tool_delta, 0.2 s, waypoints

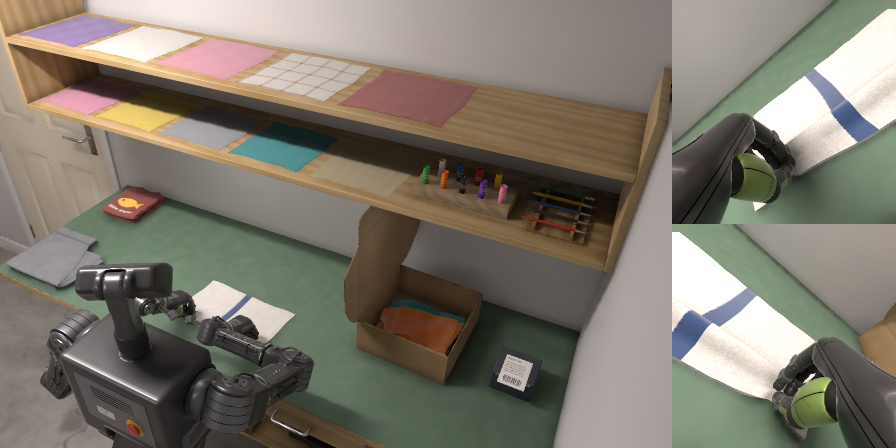R -296 1367 1282, 11 98 17, 49 -21 85, 0, tips 15 43 122, 20 58 125, 4 57 124, -12 54 122, -28 56 109. L -493 1366 1385, 13 98 17, -51 21 -83, 0, tips 16 -48 120, 21 -56 125, 4 -59 125, -13 -55 122, -27 -56 109. Base. Camera 1384, 0 58 82, 100 0 0

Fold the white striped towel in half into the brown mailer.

R499500502500500500500t502512495i500491497m500498499r500500500l500500500 L500500501t501493498i499508497m501506498r500501499l500500500 B500500500
